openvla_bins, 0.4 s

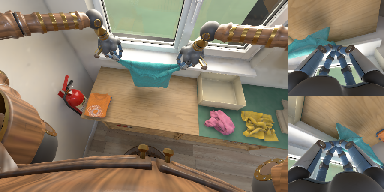R 251 -198 834, -14 31 94, -93 -36 -2, 4, tips 0 -12 180, 11 -1 180, -2 12 179, -11 -1 180. L -183 -260 868, 19 36 91, -94 33 7, 2, tips 0 10 180, 12 -2 181, -1 -11 180, -8 0 182. Base. Camera 1848, 0 -47 -88

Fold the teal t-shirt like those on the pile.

128 139 149 128 128 128 0 128 128 128 128 128 128 128 128 128 128 128 128 128 139 149 128 128 128 0 128 128 128 128 128 128 128 128 128 128 128 128 128 128 128
